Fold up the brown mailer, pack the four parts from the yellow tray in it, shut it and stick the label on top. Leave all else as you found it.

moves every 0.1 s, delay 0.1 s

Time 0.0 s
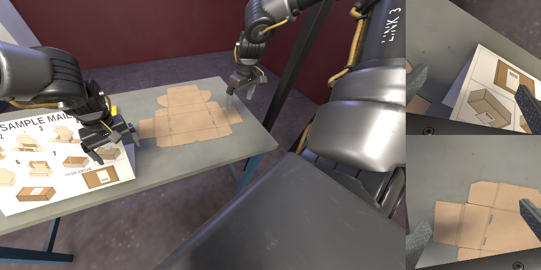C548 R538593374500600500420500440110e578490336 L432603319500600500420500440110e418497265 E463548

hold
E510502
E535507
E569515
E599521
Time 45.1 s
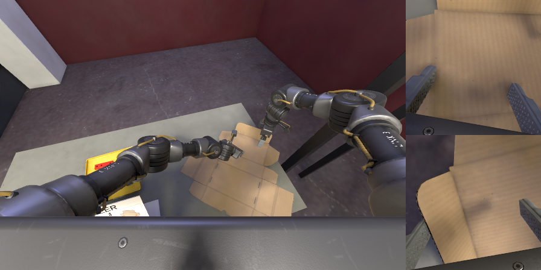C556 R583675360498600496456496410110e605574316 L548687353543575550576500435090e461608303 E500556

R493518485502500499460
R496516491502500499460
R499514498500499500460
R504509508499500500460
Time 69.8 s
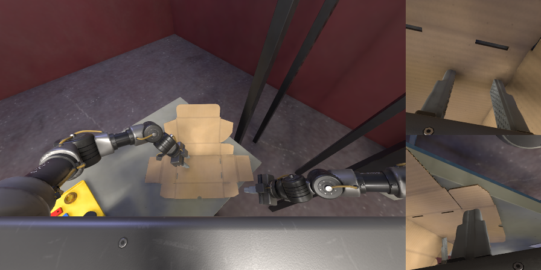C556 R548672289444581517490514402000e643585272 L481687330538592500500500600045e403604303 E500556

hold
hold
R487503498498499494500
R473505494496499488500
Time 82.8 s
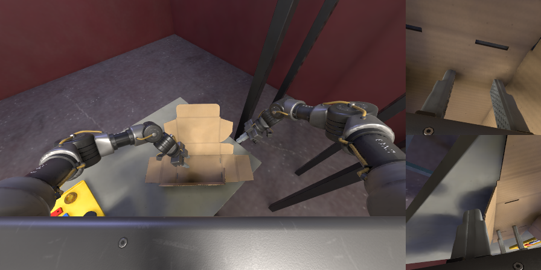C556 R548674355439578487509491401000e604581314 L481687330538592500500500600045e402604303 E500556

R500502502
R500503502
hold
hold
hold
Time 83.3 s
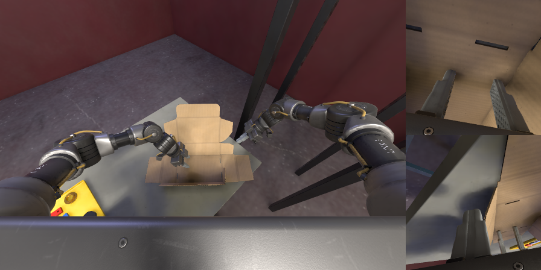C556 R548675355439578487509491401000e604582314 L481687330538592500500500600045e403604303 E500556

R493511500
R486520498
R481525497
R483521497
R488511490
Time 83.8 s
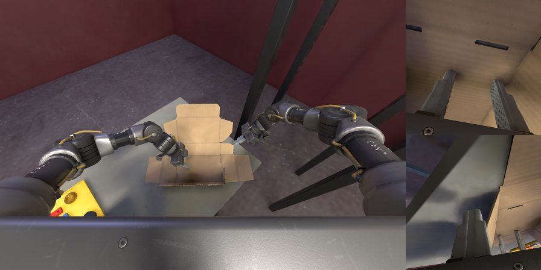C556 R544680354439578487509491401000e600586314 L481687330538592500500500600045e402604303 E500556

R493500482502501499500
R496492478504503498500e537494486
R493489478505504498500
R488490480505504498500
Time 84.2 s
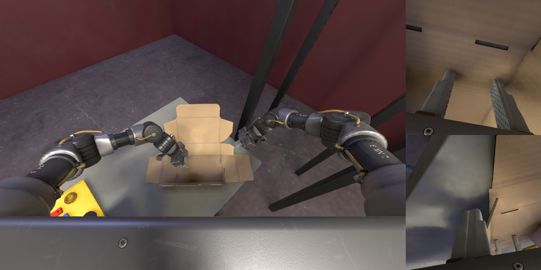C556 R541682348440579490508493401000e605587310 L481687330538592500500500600045e403604303 E500556

R484491481506504498500
R481494484507505496500
R480497486508506493500
R479500488509506489500
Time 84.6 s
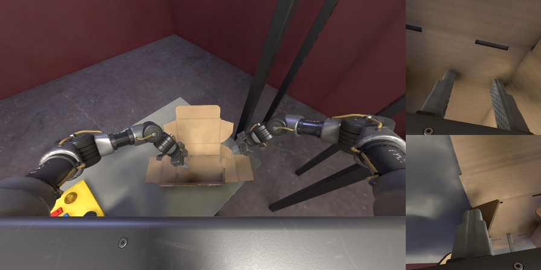C556 R536678340443582500502501400000e614586305 L481687330538592500500500600045e403604303 E500556

R479502489511506486500
R479503490510505485500
R478505491508503485500
R477507494505502485500e457503521
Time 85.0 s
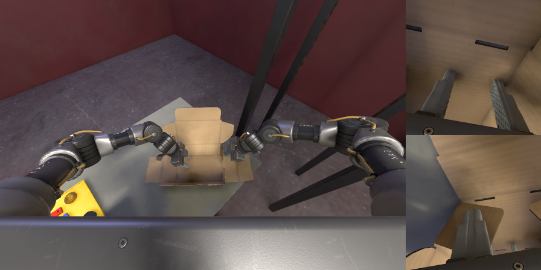C556 R528678335458589516495515401000e611588307 L481687330538592500500500600045e403604303 E500556

R476510499504501484500
R478512507503501484500
R479513512503501484500
R481513518503501486500
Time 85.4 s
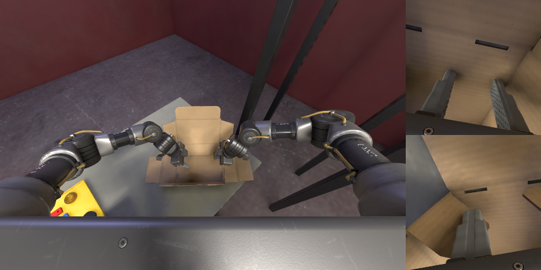C556 R519680333476594523497523403000e593589314 L481687330538592500500500600045e402604303 E500556

R483512519502500489500
R489508514
R496503506
R508497494499500504500
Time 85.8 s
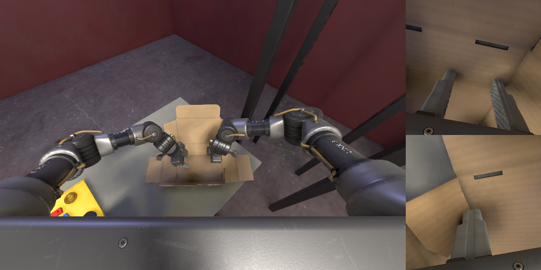C556 R513684339490596526500526403000e576591318 L481687330538592500500500600045e403604303 E500556

R516492486498500508500
R521492486497500511500
R519494491497499512500
R517496494497499513500e546497486
